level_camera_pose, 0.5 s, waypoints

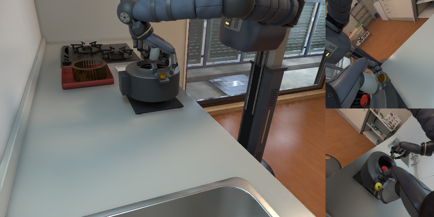R -72 295 1030, 0 100 1, 48 0 -88, 19, tips 14 29 124, 24 63 125, 6 64 125, -10 43 56, -22 42 51. L 5 294 808, 0 100 2, -99 0 -16, 18, tips 15 -30 124, 24 -64 125, 6 -62 124, -10 -43 56, -22 -41 51. Base. Camera 454, 1 47 88, 100 -2 0
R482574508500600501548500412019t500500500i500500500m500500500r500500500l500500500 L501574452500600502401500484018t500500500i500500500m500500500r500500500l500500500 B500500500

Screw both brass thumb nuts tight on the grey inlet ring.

R482574507500600500526500403005t502507498i498496499m501497499l501500500 L502573452500600500400500509004t500479493i499509497m500507497
